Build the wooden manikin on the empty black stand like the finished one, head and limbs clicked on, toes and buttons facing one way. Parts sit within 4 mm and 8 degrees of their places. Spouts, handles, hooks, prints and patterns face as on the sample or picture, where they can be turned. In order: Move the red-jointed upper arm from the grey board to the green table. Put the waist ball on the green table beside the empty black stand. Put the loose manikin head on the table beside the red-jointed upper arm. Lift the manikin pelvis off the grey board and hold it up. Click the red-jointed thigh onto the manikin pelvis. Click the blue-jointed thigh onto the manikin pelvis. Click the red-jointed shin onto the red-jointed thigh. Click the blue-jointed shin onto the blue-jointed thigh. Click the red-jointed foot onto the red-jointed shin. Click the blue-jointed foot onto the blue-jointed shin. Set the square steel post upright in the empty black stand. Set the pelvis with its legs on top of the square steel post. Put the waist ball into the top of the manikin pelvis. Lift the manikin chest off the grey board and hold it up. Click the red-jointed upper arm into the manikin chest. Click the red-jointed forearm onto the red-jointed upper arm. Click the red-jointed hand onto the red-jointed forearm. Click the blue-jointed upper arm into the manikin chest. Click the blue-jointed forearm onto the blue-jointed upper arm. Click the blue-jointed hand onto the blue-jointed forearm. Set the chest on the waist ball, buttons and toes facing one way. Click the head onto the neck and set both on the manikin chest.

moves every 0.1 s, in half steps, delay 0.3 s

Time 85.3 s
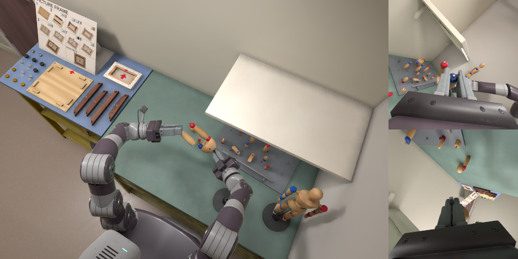C564 R517772360463538585432551448007e513704266 L484741370599491504498440420020e422702316

hold
hold
hold
hold
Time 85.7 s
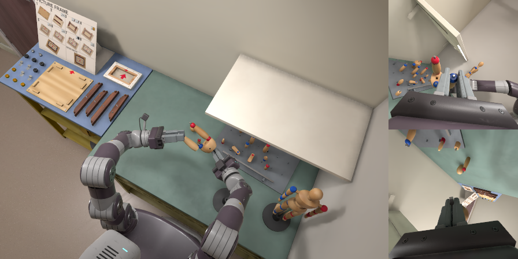C564 R517772360463538585432551448007e513704266 L486742365599488505497443418020e422702314

hold
L499506510502500499500
L497514523
L494520534503498501500
L495520535
L496518530500496500500
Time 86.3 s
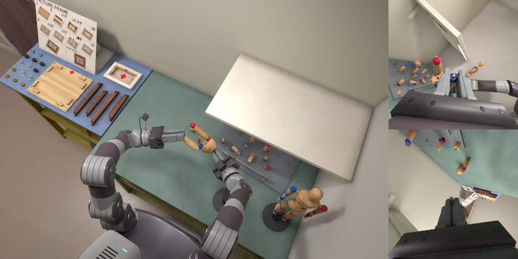C564 R517772360463538585432551448007e513704266 L486744368599487504496443418020e423703317

L499514522
L502508508
L508506498
L513508490
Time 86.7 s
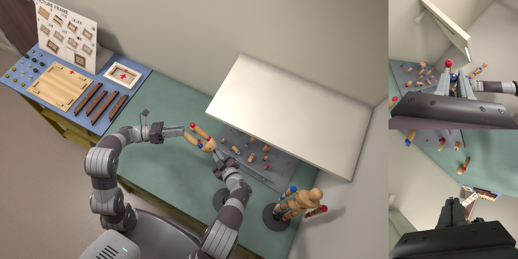C564 R517772361463538585432551448007e513704266 L485748374599488506498444417020e423705323

L515508489
L511506491
L507504492
L503502494
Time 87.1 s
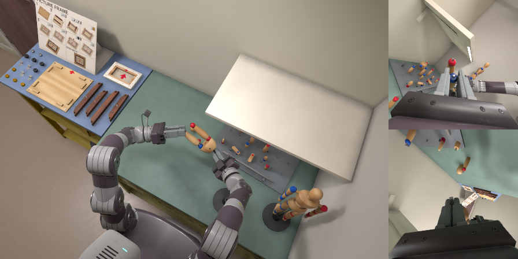C564 R517772360463538585432551448007e513704266 L487750374599488506498444417020e424706325

hold
hold
R497494499501500502500 L503500498
R497494502502500503500 L505500497501500502500
R493492504 L509500495
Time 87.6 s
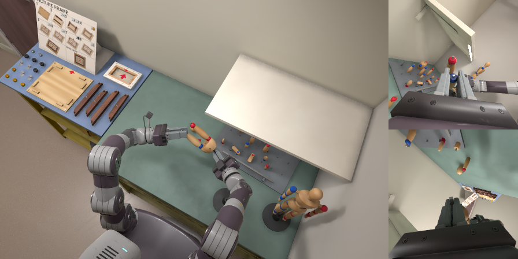C564 R517773360463538585432551448007e513704266 L488751373599488506498444417020e424706325

R492492502503500505500 L510502494
R492492502
R490490503 L510504494499502503500
hold
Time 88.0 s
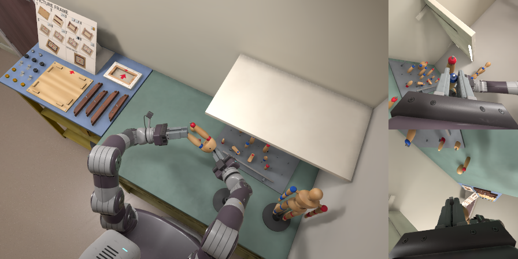C564 R517773361463538585431550448007e513704266 L489751373599488507499444417020e425706325

hold
hold
R494492501 L506502494
R496492500503500501500 L502500496
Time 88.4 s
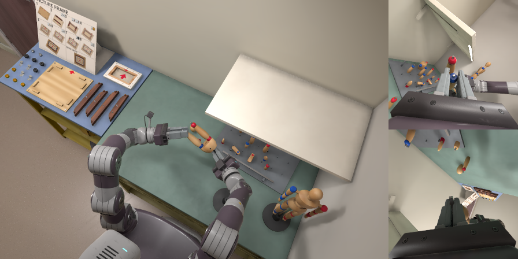C564 R517773361464538585431550448007e513704266 L489751373599488506499444417020e425706325

R497494499502500499500 L501498497500500500500
R501496497500500500500 L497496499
R502498496 L497496499
R502500496500500500500 L497494502
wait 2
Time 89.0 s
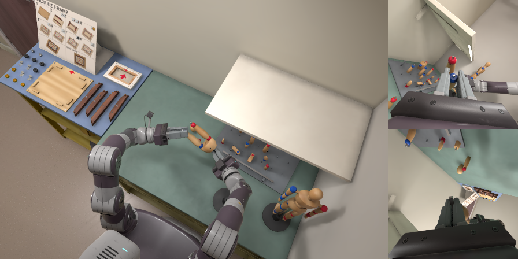C564 R517772361464538585431550448007e513704266 L489750374599488506498444417020e425706325

hold
R503500494 L495496499502498499519
hold
hold
hold
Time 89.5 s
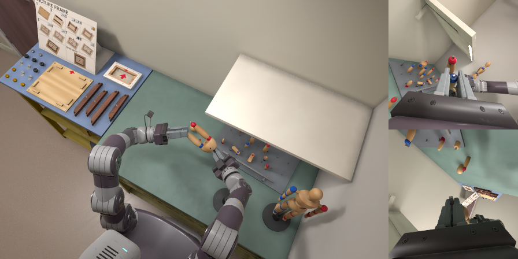C564 R517772361464538585431550448007e513704266 L489750374599489506498444417020e425706325

L487498498
L467502496
R494490494502498503500 L456508479498502504500
R486476487505496509500 L457514453496506509500
